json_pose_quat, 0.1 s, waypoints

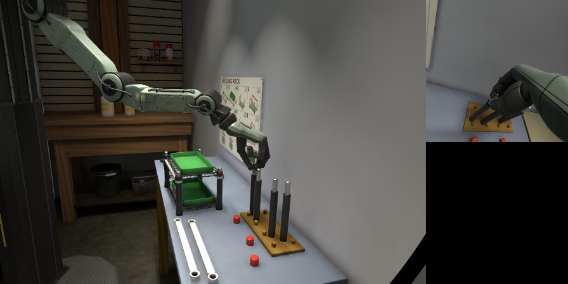R 857 -128 190, 14 0 -99, 99 2 14, 2, tips 20 45 148, 31 67 150, 8 65 149, -14 49 73. Base. Camera 803 -1016 476, -9 97 -23, 99 10 2
{"arm": {"position": [0.857, -0.128, 0.190], "rotation": [0.049, 0.697, 0.713, 0.050], "gripper": 0.002, "thumb": [0.020, 0.045, 0.148], "index": [0.031, 0.067, 0.150], "middle": [0.008, 0.065, 0.149], "ring": [-0.014, 0.049, 0.073]}, "base": [0.000, 0.000, 0.000]}

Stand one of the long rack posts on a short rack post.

{"arm": {"position": [0.857, -0.128, 0.205], "rotation": [0.048, 0.694, 0.716, 0.050], "gripper": 0.000, "thumb": [0.021, 0.058, 0.143], "index": [0.029, 0.059, 0.147], "middle": [0.007, 0.060, 0.147], "ring": [-0.014, 0.051, 0.068]}, "base": [0.001, 0.000, 0.000]}
